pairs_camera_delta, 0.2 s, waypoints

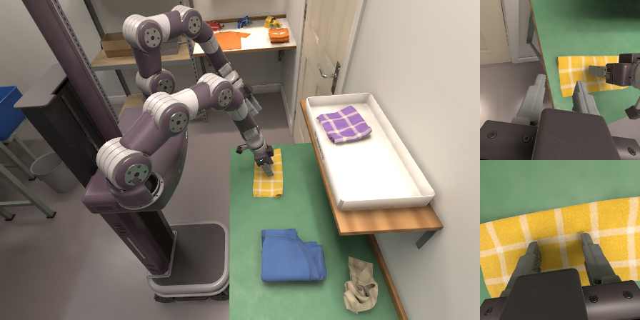R 129 34 1138, 41 63 66, -6 74 -67, 57. L 73 -219 1170, 63 74 22, -36 53 -76, 40. Base. Camera 1653, -7 -68 -73

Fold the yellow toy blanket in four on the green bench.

R: position x=+1 y=+5 z=+6 rotation rx=+0.1 ry=+0.1 rz=-0.3 | L: position x=+0 y=-1 z=+0 rotation rx=-0.1 ry=+0.0 rz=+0.1 | base forward=+0 left=+0 turn_left=+0.0
